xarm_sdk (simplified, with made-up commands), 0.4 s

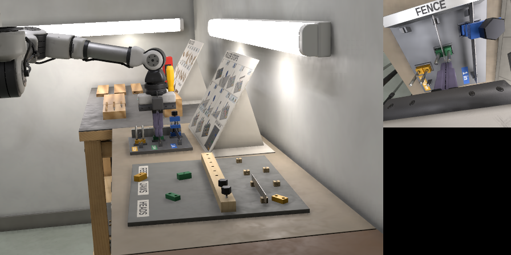R 620 323 45, 0 0 -100, 100 0 0, 0. Base. Camera 511 -1314 404, 12 97 -21, 99 -14 -5
arm.set_servo_cartesian([619.5, 322.7, 45.3, -179.9, 0.0, 89.9])
arm.set_gripper_position(0)
base.move(0.0, 0.0, 0.0)

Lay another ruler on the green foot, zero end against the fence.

arm.set_servo_cartesian([618.9, 327.3, 44.5, -179.9, 0.0, 89.9])
arm.set_gripper_position(116)
base.move(0.1, 0.0, 0.0)
